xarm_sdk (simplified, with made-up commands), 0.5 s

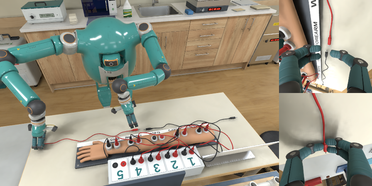R 478 -475 2, 18 -26 -95, 97 -13 22, 4, tips 0 -13 129, 12 7 130, -12 10 131. L 544 13 66, 25 19 -95, -96 15 -22, 21, tips 0 19 129, 12 -18 131, -12 -19 131. Base. Camera 1084 -122 780, -71 22 -67, 31 95 -1
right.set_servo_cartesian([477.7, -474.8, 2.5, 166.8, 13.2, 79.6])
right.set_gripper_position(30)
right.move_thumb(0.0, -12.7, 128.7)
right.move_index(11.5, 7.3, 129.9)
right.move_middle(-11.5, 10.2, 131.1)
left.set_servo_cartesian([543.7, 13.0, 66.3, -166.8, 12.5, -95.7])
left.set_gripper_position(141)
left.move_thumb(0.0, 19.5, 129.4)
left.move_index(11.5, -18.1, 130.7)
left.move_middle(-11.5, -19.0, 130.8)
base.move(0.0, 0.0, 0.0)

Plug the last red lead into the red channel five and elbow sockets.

right.set_servo_cartesian([477.7, -474.9, 7.3, 166.8, 13.2, 79.6])
right.set_gripper_position(0)
right.move_thumb(0.0, 1.9, 119.5)
right.move_index(11.5, -3.6, 123.5)
right.move_middle(-11.5, -4.0, 123.0)
left.set_servo_cartesian([544.2, 12.6, 66.1, -166.8, 12.5, -95.7])
left.move_thumb(0.0, 20.2, 129.4)
left.move_index(11.5, -18.0, 130.8)
left.move_middle(-11.5, -18.9, 130.9)
base.move(0.0, -0.1, 0.0)
